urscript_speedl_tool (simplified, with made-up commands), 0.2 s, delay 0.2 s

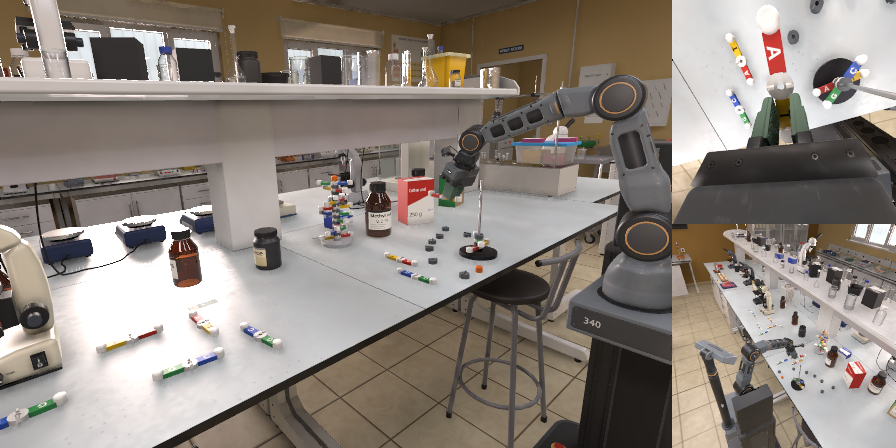R 352 239 1192, -20 90 37, 88 0 47, 17. Base. Camera 1369, -1 26 97, 100 5 0

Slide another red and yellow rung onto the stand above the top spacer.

speedl(in_tool([0.005, 0.215, -0.130, -0.02, 0.02, 0.10]), a=5)
rq_move(254)
set_base([0.000, 0.000, 0.00])
